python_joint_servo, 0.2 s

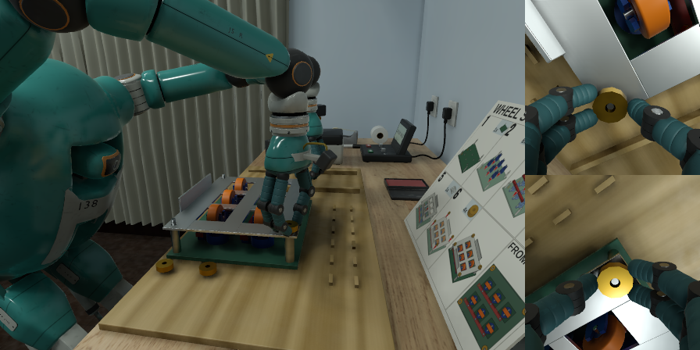R joints 146 48 -124 77 129 -67 162, 603 -134 845, -1 -1 -100, -51 -86 1, 23, tips 0 -20 145, 12 21 146, -12 20 146. L joints 123 56 -84 81 -79 87 -161, 601 145 846, 1 0 -100, -84 54 -1, 24, tips 0 21 145, 12 -21 147, -12 -20 146. Torso joints 334. Base. Camera 680 -649 1083, -22 93 -29, 98 22 -4
right.servo_j([2.547, 0.839, -2.171, 1.351, 2.244, -1.175, 2.827])
right.gripper.move(0.023)
right.move_thumb(0.000, -0.020, 0.145)
right.move_index(0.012, 0.021, 0.146)
right.move_middle(-0.012, 0.020, 0.146)
left.servo_j([2.148, 0.974, -1.464, 1.407, -1.387, 1.512, -2.810])
left.gripper.move(0.024)
left.move_thumb(0.000, 0.021, 0.145)
left.move_index(0.012, -0.021, 0.147)
left.move_middle(-0.012, -0.020, 0.146)
torso.move(0.334)
base.move(0.000, 0.000, 0.000)

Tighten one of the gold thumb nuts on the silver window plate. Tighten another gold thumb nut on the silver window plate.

right.servo_j([2.516, 0.856, -2.112, 1.352, 2.196, -1.203, 2.543])
right.gripper.move(0.029)
right.move_thumb(0.000, -0.022, 0.145)
right.move_index(0.012, 0.023, 0.146)
right.move_middle(-0.012, 0.023, 0.146)
left.servo_j([2.153, 0.972, -1.473, 1.404, -1.380, 1.508, -2.508])
left.gripper.move(0.031)
left.move_thumb(0.000, 0.024, 0.145)
left.move_index(0.012, -0.023, 0.147)
left.move_middle(-0.012, -0.022, 0.146)
